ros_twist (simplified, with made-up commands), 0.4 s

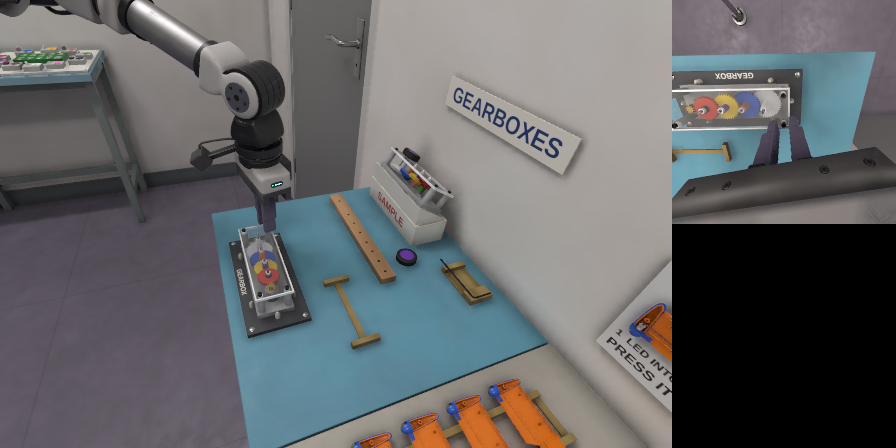R 608 -203 66, 0 0 -100, 49 87 0, 15. Base. Camera 241 -512 444, 70 33 -63, 47 -88 5

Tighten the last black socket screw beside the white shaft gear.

twist: {linear: {x: 0.000, y: 0.000, z: 0.000}, angular: {x: -0.01, y: 0.00, z: 2.08}}
gripper: {position: 0.015}
cmd_vel: {linear: {x: 0.000, y: 0.000}, angular: {z: 0.000}}
